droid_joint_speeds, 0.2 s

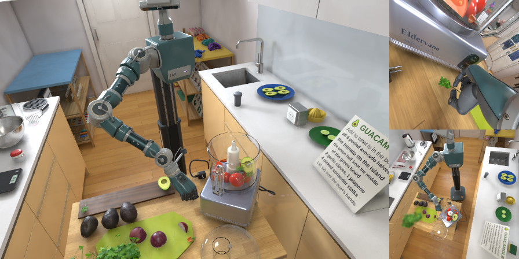R joints 58 54 -95 89 38 -27 46, 552 -219 13, 1 0 -100, 94 33 1, 1, tips 17 34 106, 19 57 108, 7 44 64, -10 41 57, -21 40 52. Torso joints 908. Base. Camera 1235 -526 886, -73 39 -56, 51 86 -7

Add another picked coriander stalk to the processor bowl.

[0.41, 0.31, 0.01, 0.54, 0.43, -0.38, -0.25, 1.00, 0.000, 0.000, 0.000, 0.000, 0.000, 0.000, -0.001, 0.005, -0.005, -0.005, 0.003, -0.002, 0.000, 0.000, 0.000, 0.000, 0.000, 0.000, 0.00]
